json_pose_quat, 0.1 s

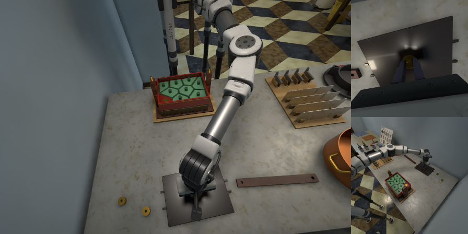R 898 -223 23, 10 -1 -99, -2 -100 1, 19. Base. Camera 981 -255 623, -56 3 -83, 19 98 -9
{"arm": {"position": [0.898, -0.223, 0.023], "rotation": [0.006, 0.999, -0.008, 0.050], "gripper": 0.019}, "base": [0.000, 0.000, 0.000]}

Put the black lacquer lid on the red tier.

{"arm": {"position": [0.898, -0.223, 0.035], "gripper": 0.000}}
